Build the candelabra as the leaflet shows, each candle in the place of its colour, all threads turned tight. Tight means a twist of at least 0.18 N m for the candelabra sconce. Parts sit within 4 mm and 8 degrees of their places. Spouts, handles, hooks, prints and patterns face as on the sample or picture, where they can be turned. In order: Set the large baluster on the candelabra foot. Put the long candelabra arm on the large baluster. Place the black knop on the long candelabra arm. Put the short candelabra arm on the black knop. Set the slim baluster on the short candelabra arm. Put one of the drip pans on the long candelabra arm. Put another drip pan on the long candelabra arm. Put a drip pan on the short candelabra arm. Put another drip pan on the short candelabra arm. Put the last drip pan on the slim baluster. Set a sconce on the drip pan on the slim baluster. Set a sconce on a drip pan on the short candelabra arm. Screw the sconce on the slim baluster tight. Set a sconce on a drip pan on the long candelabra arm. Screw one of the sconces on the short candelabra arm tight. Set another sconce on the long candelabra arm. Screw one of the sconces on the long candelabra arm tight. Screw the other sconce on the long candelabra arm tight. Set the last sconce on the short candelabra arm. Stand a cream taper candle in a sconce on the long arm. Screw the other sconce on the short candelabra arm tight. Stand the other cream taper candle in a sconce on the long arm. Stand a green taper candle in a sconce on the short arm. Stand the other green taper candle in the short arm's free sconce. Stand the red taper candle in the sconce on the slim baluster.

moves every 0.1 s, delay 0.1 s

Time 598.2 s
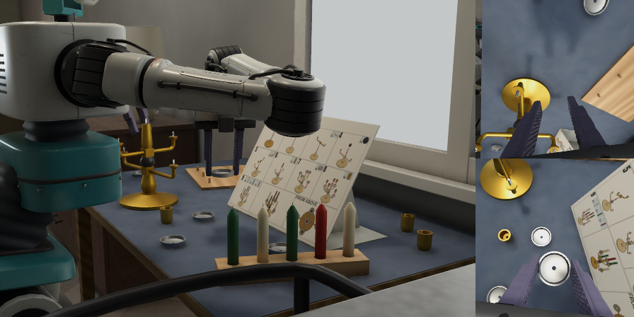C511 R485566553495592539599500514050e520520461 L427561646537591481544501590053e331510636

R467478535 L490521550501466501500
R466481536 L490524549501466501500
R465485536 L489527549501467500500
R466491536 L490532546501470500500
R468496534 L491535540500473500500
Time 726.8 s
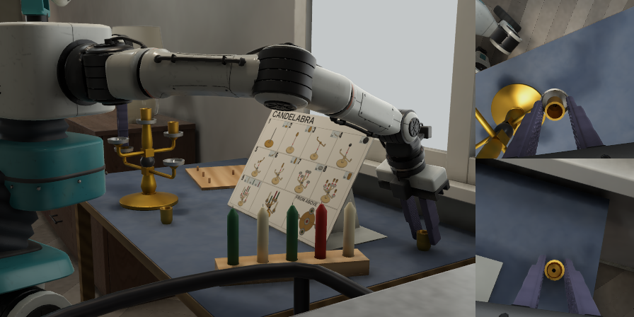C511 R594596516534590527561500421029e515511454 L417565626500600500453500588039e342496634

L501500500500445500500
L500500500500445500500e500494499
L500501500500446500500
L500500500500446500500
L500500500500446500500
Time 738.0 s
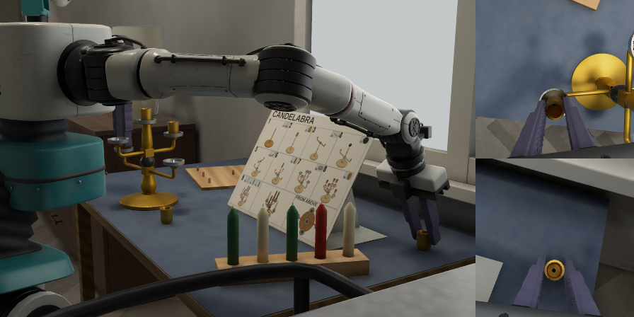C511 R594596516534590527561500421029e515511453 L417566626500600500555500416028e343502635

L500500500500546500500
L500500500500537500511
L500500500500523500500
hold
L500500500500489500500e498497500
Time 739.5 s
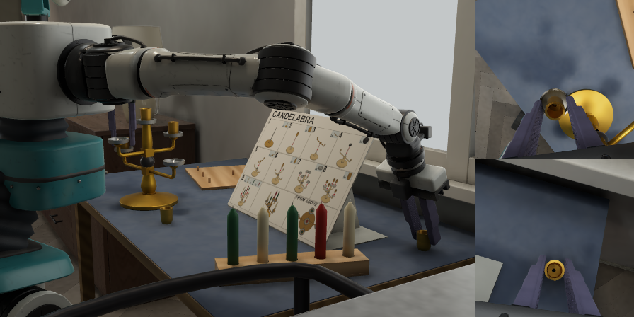C511 R594596516534590527561500421029e515511454 L417566626500600500596500528039e342500635

L500500500500446500500
L500500500500446500500e500494499
L500500500500446500500
L500500500500446500500
L500500500500446500500
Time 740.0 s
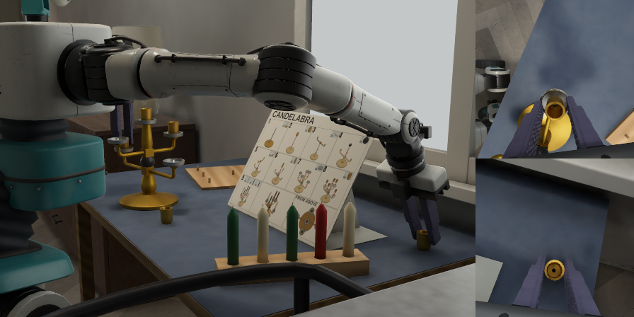C511 R594596516534590527561500421029e515511454 L417566626500600500524500597039e342499635

L501500500500446500500
L501500500500445500500e500493499
L500500500500445500500
L500500500500446500500
L500500500500446500500
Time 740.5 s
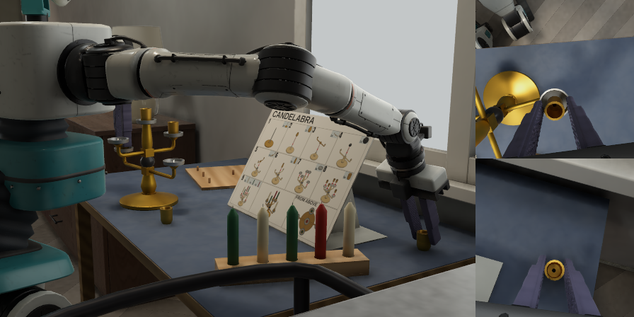C511 R594596516534590527561500421029e515511454 L417566626500600500428500570039e343496634

L500500500500446500500
L500500500500446500500e499494499
L500500500500447500500
L500500500500453500500
L500500500500463500461
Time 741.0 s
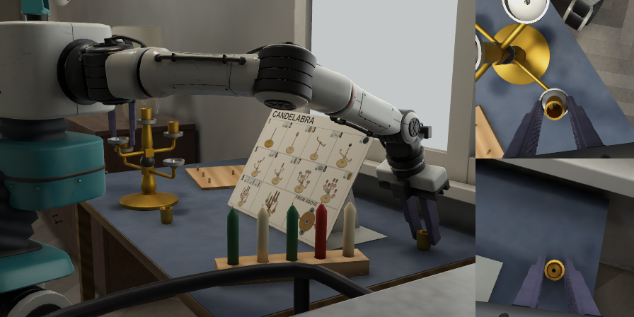C511 R594596516534590527561500421029e515511454 L417566626500600500402500478039e342494634

L500500500500477500500
L500500500500489500500
hold
hold
hold
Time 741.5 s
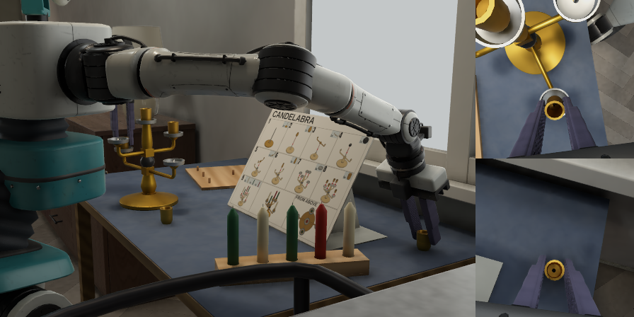C511 R594596516534590527561500421029e515511454 L417566626500600500410500457029e342494634

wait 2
L500500500500519500500
L500500500500538500500
L500500500500547500500e500501500
L500500500500552500500
L500500500500554500500
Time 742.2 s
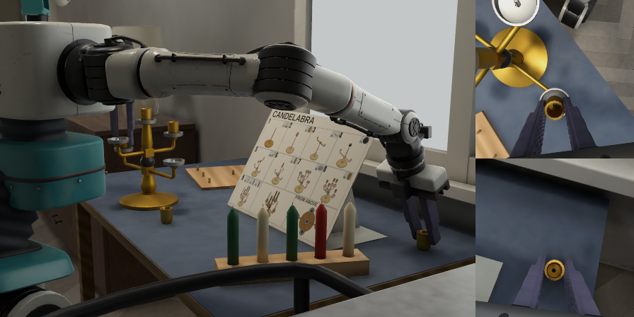C511 R594596516534590527561500421029e515511454 L417566626500600500403500523029e342495634

L500500500500554500500
L500500500500554500500
L500500500500555500500e501500500
L500500500500555500500
L500500500500554500500
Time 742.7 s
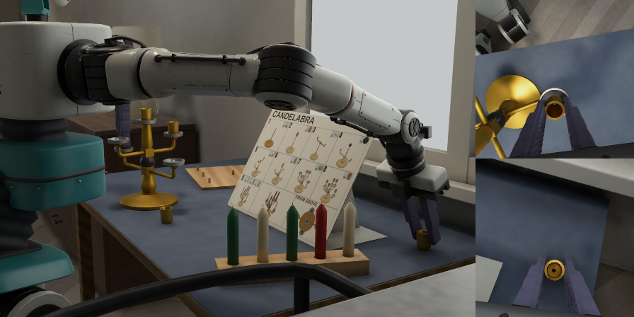C511 R594596516534590527561500421029e515511454 L417566626500600500471500596029e343497634

L500500500500554500500
L500500500500552500500
L500500500500539500500
L500500500500525499500
L500500500500519499500
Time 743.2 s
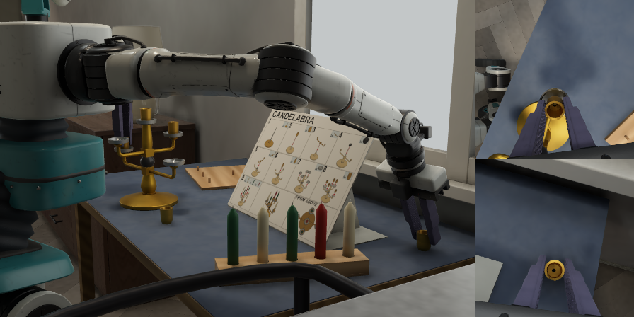C511 R594596516534590527561500421029e515511454 L417566626500600500549500587028e342500635

L500500500500518500500e499499500
L500500500500518500500
L500500500500520500500
L500500500500529500500
L500500501500537500500
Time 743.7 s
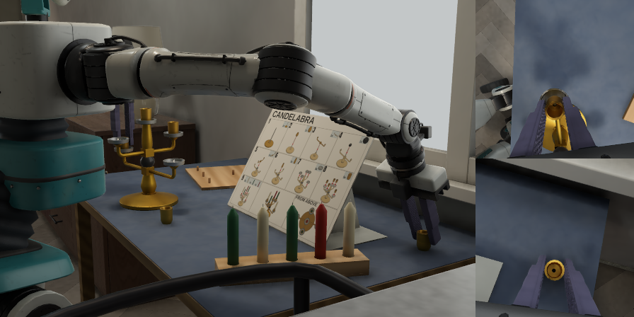C511 R594596516534590527561500421029e515511454 L417566626500600500581500559028e342500635

L500500501501535500500
L500500501501529500500e499499500
L500500500500526500500
L500500500500526500500
L500500500500526500500
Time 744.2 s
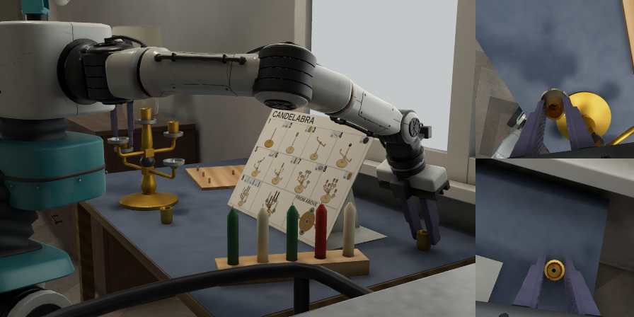C511 R594596516534590527561500421029e515511454 L417566626500600500600500505028e342501635

L500500500500526500500
L500500501500526500500
L500500501500526500500
L500500500500526500500
L500500500500525500500e499499500
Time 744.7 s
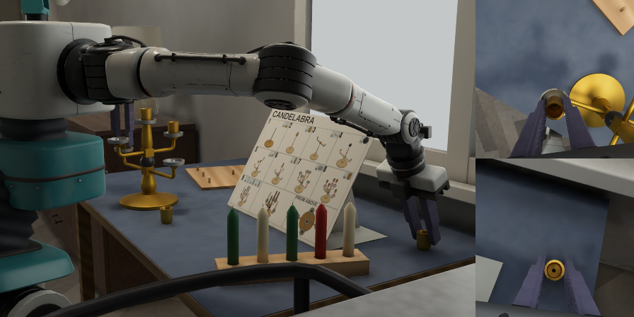C511 R594596516534590527561500421029e515511454 L417566626500600500590500456028e343502635

L500500500500526500500
L500500500500525500500
L500500500500519500500
R500500500 L500500500500494500500
hold
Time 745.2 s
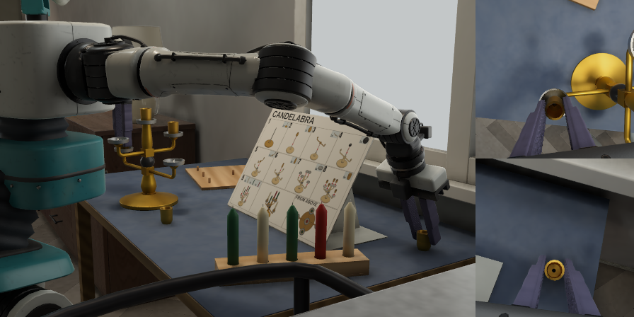C511 R594596516534590527561500421029e515510454 L417566626500600500575500433028e343502635

hold
hold
hold
L500500500500504500500
L500500500500508500500
L500500500500507500500
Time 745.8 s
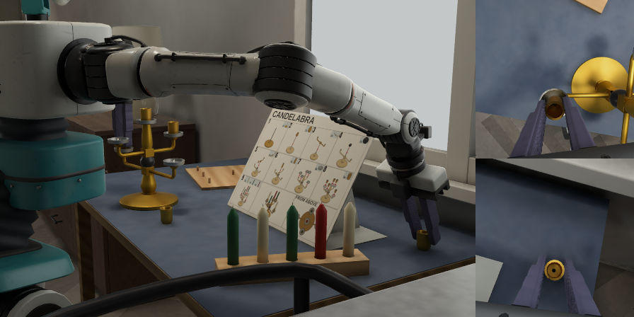C511 R594596516534590527561500421029e515510454 L417566626500600500574500432028e343502635

hold
hold
L500500500500506500500
L500500500500510500500
L500500500500507500500
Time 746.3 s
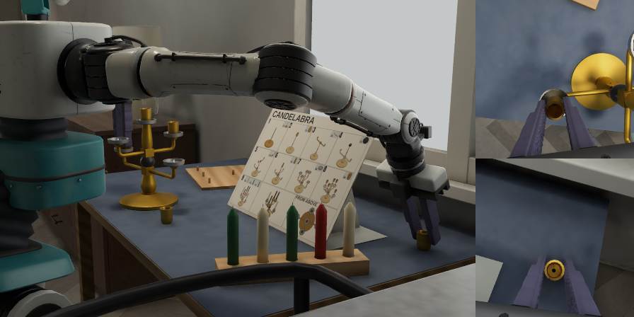C511 R594596516534590527561500421029e515510454 L417566626500600500568500426028e343503635

hold
L500500500500502500500
hold
L500500500500502500516
hold
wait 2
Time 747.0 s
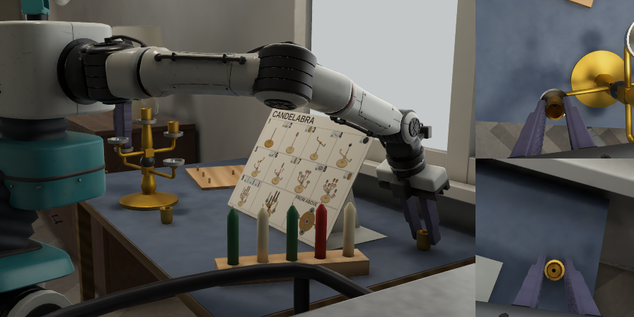C511 R594596516534590527561500421029e515510454 L417566626500600500566500425044e343503635

hold
hold
R499499499 L500499500
R494493495 L500495500
R487485490 L500489500
R478478483 L499485500
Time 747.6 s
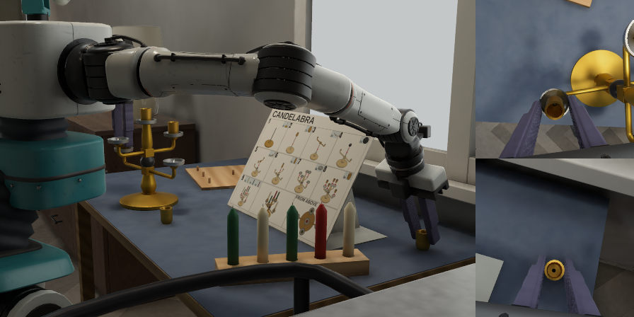C511 R592594514534590527561500421029e513511449 L417564626500600500565500424044e343502635

R470473479 L498483500
R464472480500497500500 L494482500
R459473483500493500500 L486482500500499500500
R456474488500491501500 L472485500
R454474494500490501500e473511477 L461488500500499500500e463495493
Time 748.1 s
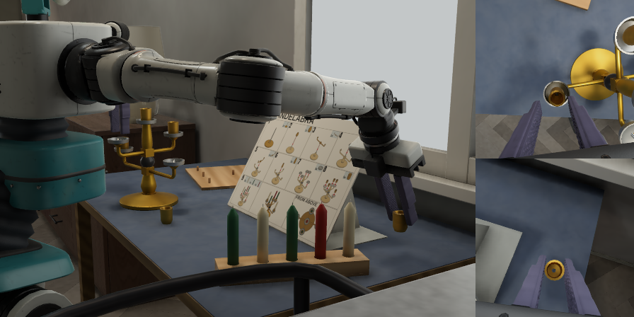C511 R573580504533590529566500425029e497515429 L413555626500600500566500425044e336499634

R452475501500488501500e477510482 L459492499500498501500
R451477507500487501500e481509487 L463495499
R451479512500487501500 L472498500
R452479516500486501500 L482500500500499500500
R452482520499485501500 L491501500
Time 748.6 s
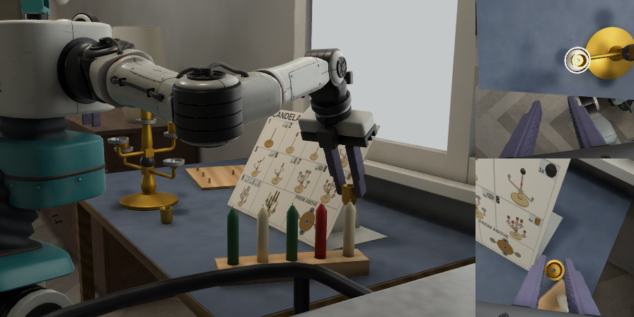C511 R547567507526590536581500442029e487519422 L394552626500600500568500426044e319499629

R453483523500485501500e502503502
R454484526500485501500
R454485529500485501500
R455487531500484501500
R456488531501484500500
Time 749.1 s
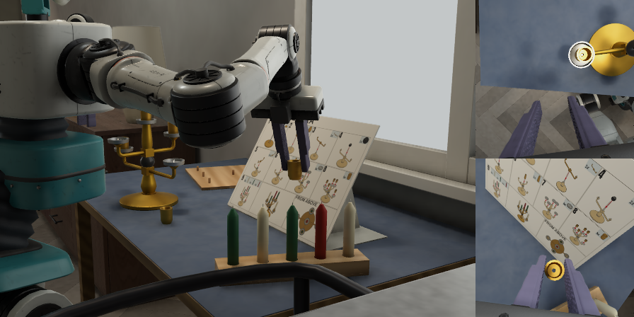C511 R522558520515590541594500466029e492518425 L392552626500600500568500427044e319499629

R457489532501484500500 L500500500
R458490534500484501500
R459491535500485501500
R460492536500485501500
R460493536501485500500
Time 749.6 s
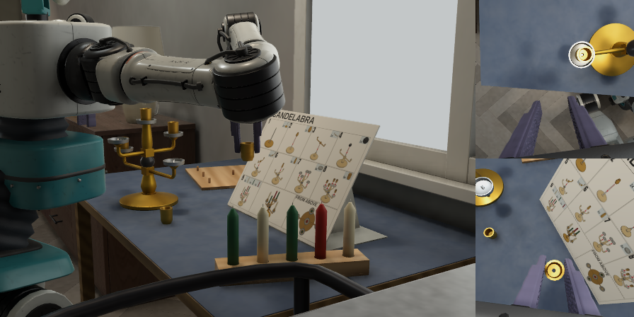C511 R498552539502590543600500495029e507510440 L392552626500600500568500427044e319499629

R461494537501486500500
R462496538501487501500e523477550
R463497539500487501500e520476553
R465498539501488500500
R465501539501488500500
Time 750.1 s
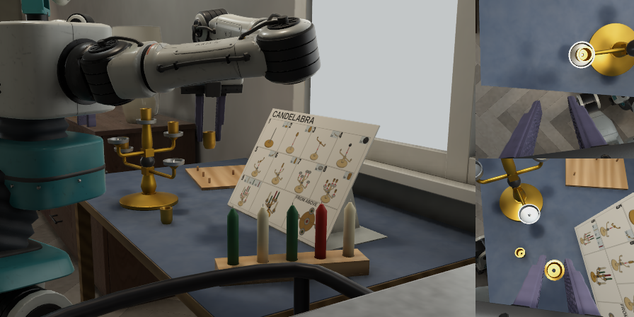C511 R477550560491590542598500522029e520498469 L392552626500600500568500427044e319499629

R466504539501489500500
R467508539501491500500
R473513534501494500500e498495548
R480516526501496500500e497499535
R489517516e498504521
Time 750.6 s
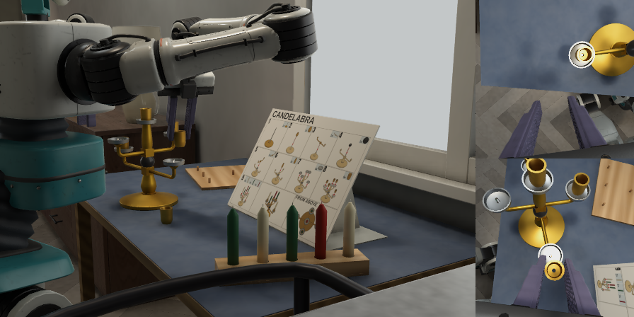C511 R459555580484590540593500538029e520494498 L392552626500600500568500427044e319499629

R496515507
R500508502
hold
hold
hold
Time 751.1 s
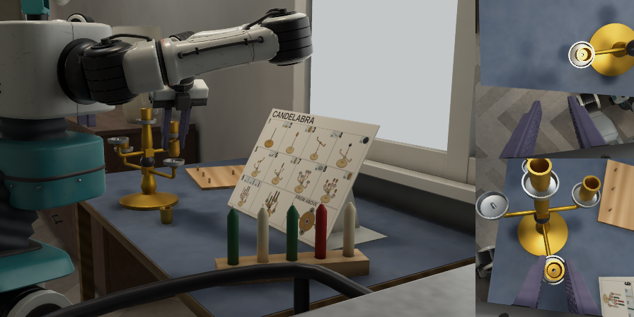C511 R457560583484590541592499538029e520496501 L392552626500600500568500427044e319499629

R500501500
R499503500
R499505500499500501500
R499505501
R500505501
R500505500
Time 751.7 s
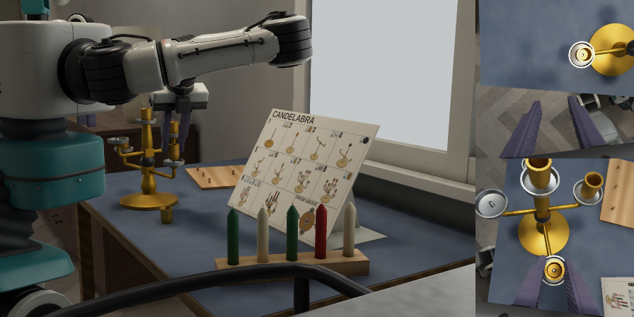C511 R457562583483590540592501539029e520497502 L392552626500600500568500427044e319499629

R500505499
R500505500
R500504500
hold
hold
R500500500
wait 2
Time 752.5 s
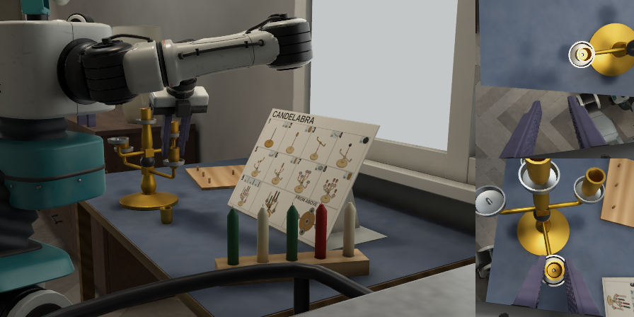C511 R457564583483590540592500538029e520498502 L392552626500600500568500427044e319499629

hold
R500500500500500500510
hold
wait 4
R500501500498500499500
R501503499493500497500
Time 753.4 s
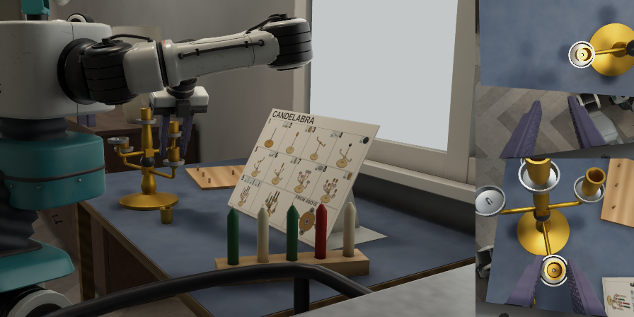C511 R457564583483590540592501538039e520498502 L392552626500600500568500427044e319499629

R501504497488500495500
R501503497486500494500
R501502497486500494500
R501502497487500494500
R501502497487500494500
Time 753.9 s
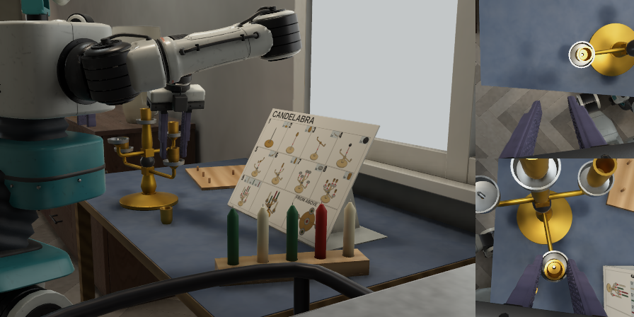C511 R457566581492598518592500538039e514493517 L392552626500600500568500427044e319499629

R502501498486500494500
R501500498489495495500
R500500499495484497500
R500500499499471499500
R500500500500458500500e501504500
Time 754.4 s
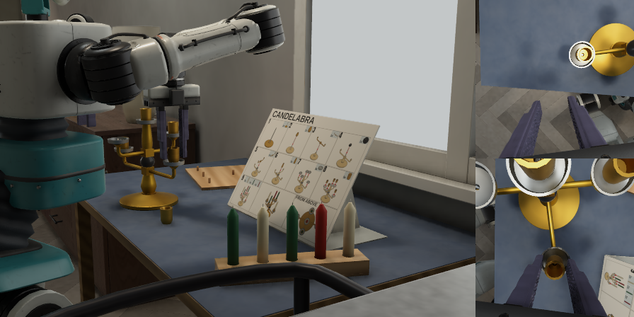C511 R458566580500600500584500554039e509492526 L392552626500600500568500427044e319499629

R500500500500450500500
R500501500500446500500
R500501500500445500500
R500500500500446500500e501503500
R500500500500446500500
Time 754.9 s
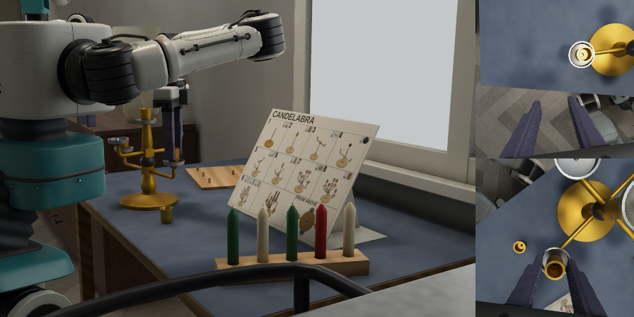C511 R458566580500600500503500600039e510495526 L392552626500600500568500427044e319499629

R500500500500445500500
R500500500500446500500
R500500500500446500500
R500500500500446499500
R500500500500446499500e500502501
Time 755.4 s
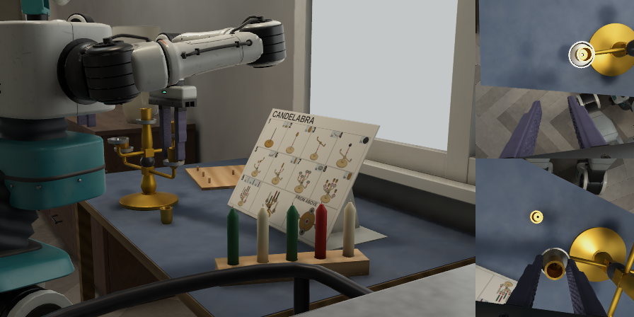C511 R458566580500600500415500553039e510499527 L392552626500600500568500427044e319499629

R500500500500445500500
R500500500500445500500
R500500500500450500500
R500500500500460500500
R500500500500472500461
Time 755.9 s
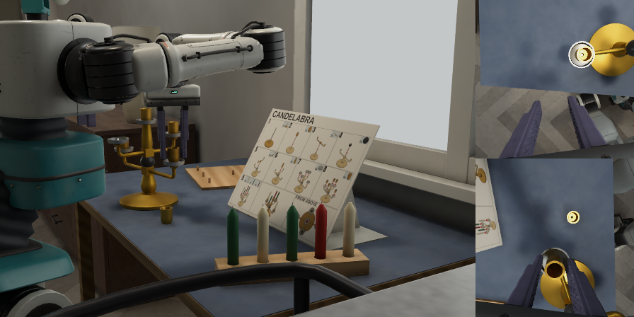C511 R458566580500600500409500458039e510501527 L392552626500600500568500427044e319499629

R500500500500484500500
R500500500500493500500
hold
hold
R500500500
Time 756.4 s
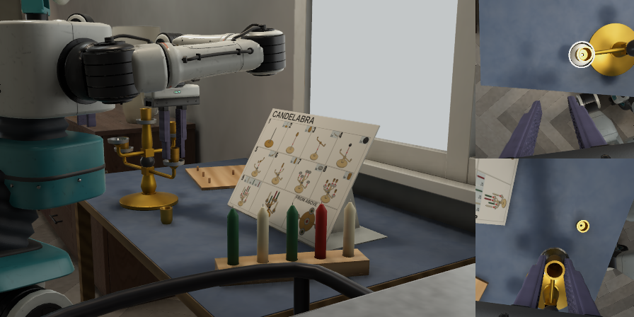C511 R458566580499600500420500439028e510502527 L392552626500600500568500427044e319499629

hold
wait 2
R500500500500513500500e499495500
R500500500500528500500
R500500500500541500500
R500500500500550500500
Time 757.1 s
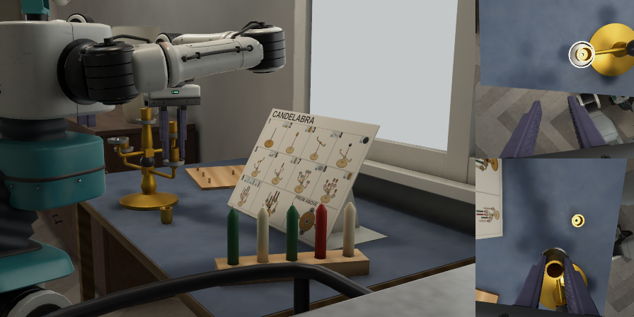C511 R458566580500600500403500474028e510500527 L392552626500600500568500427044e319499629

R500500500500554500500
R500500500500554500500e499493500
R500500500500554500500
R500500500500555500500
R500500500500555500500
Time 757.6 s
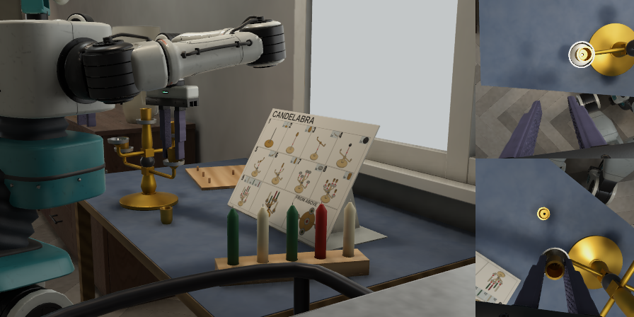C511 R458566580500600500428500570028e510497526 L392552626500600500568500427044e319499629

R500500500500554500500e499493499
R500500500500554500500
R500500500500555501500
R500500500500555501500
R500500500500554500500e499492499
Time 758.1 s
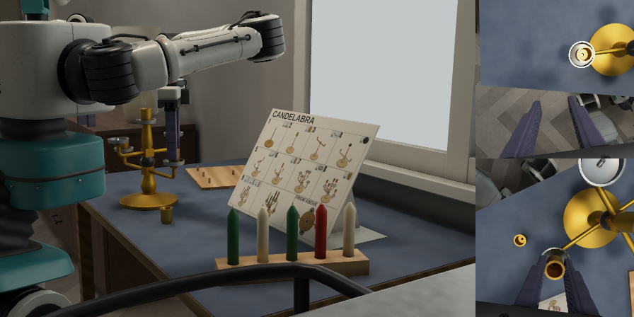C511 R458566580500600500524500597028e509495526 L392552626500600500568500427044e319499629

R500500500500554500500
R500500500500554500500
R500500500500555500500
R500500500500555500500e498491499
R500500500500554500500
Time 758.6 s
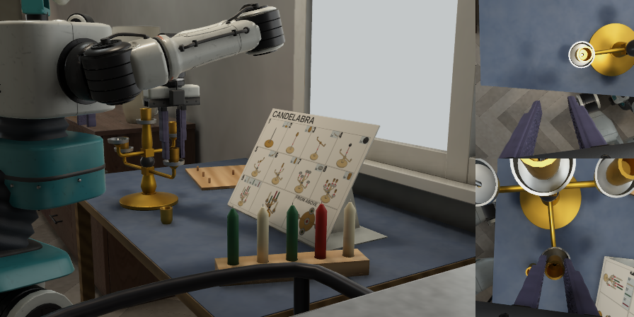C511 R458566581500600500596500528028e508490526 L392552626500600500568500427044e319499629

R500500500500554501500
R500500500500555501500
R500500500500555500500e497489499
R500500500500554500500
R500500500500554500500
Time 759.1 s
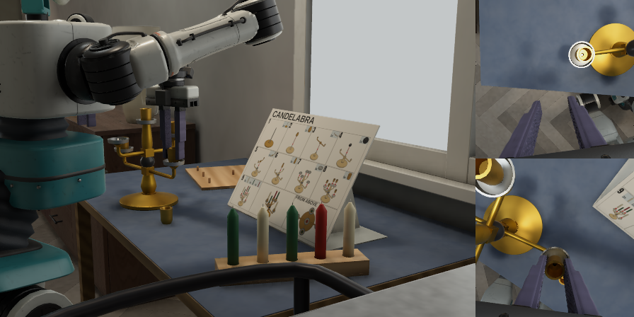C511 R458566581500600500573500431028e507485525 L392552626500600500568500427044e319499629

R500500500500554500500
R500500500500554500500e496489499
R500500500500555500500
R500500500500553500500
R500500500500545500500
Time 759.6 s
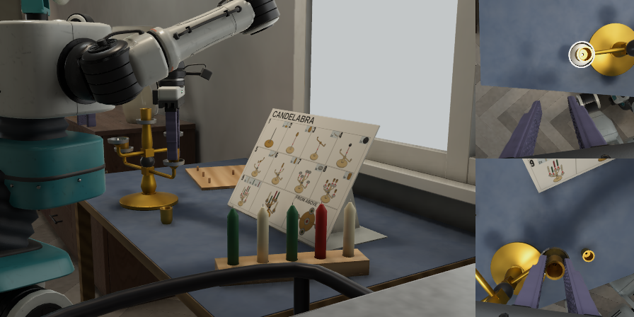C511 R458566580500600500478500402028e505480525 L392552626500600500568500427044e319499629

R500500500500534500511
R500500500500521500500
hold
R500500500500489500500
R500500500500471500500
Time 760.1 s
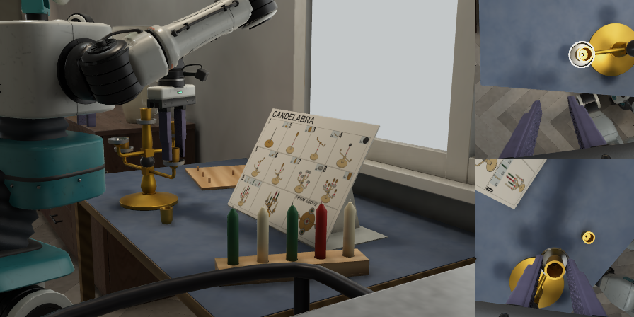C511 R458566580500600500453500412039e504479525 L392552626500600500568500427044e319499629

R500500500500458500500e503506500
R500500500500450500500
R500500500500446500500
R500500500500445500500
R500500500500446500500
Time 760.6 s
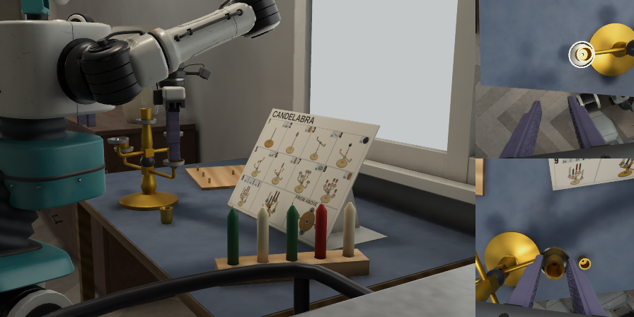C511 R458566580500600500543500410039e507484525 L392552626500600500568500427044e319499629

R500500500500446500500
R500500500500446500500e503507500
R500501500500446500500
R500500500500445500500
R500500500500445500500
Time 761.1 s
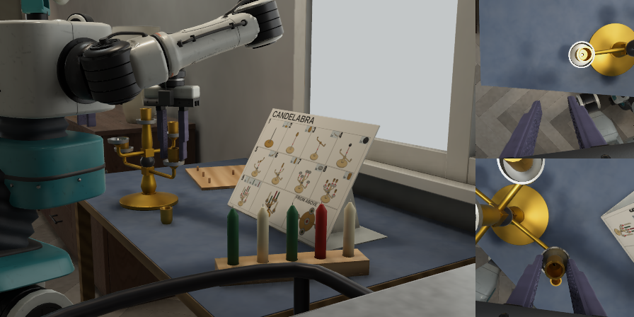C511 R458566580500600500600500492039e508489526 L392552626500600500568500427044e319499629

R500500500500446500500e502506500
R500500500500446500500
R500500500500446500500
R500500500500446500500
R500500500500446500500e501505500
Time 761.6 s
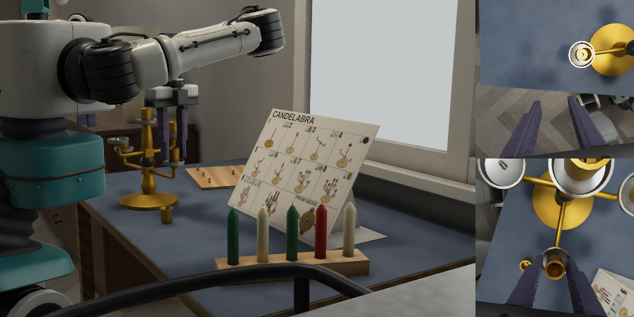C511 R458566580500600500558500582039e509493526 L392552626500600500568500427044e319499629

R500500500500445500500
R500500500500445500500
R500500500500446500500
R500500500500446500500
R500501500500446500500e500503501
